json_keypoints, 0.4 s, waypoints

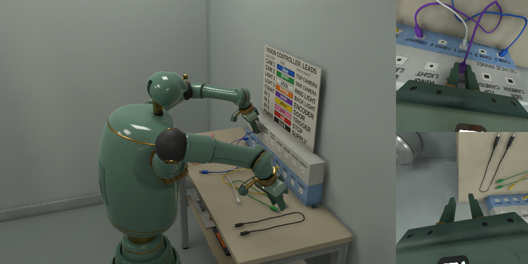R 409 -429 1017, 41 10 -91, -24 97 0, 31. L 643 267 959, 41 1 -91, -1 100 1, 15. Base. Camera -135 -1414 1766, 25 88 -40, 96 -28 -3
{"right": {"points": [359.1, -441.1, 1125.6, 414.8, -453.2, 1017.0, 402.5, -404.1, 1017.0]}, "left": {"points": [593.6, 265.9, 1068.0, 643.1, 284.8, 959.0, 643.4, 250.0, 958.6]}, "base": [0.0, 0.0, 0.000]}

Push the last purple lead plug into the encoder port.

{"right": {"points": [359.2, -441.0, 1125.6, 414.9, -453.1, 1017.0, 402.6, -404.1, 1017.0]}, "left": {"points": [594.1, 265.9, 1067.4, 643.6, 291.7, 958.4, 643.9, 242.9, 958.0]}, "base": [0.1, 0.0, 0.000]}
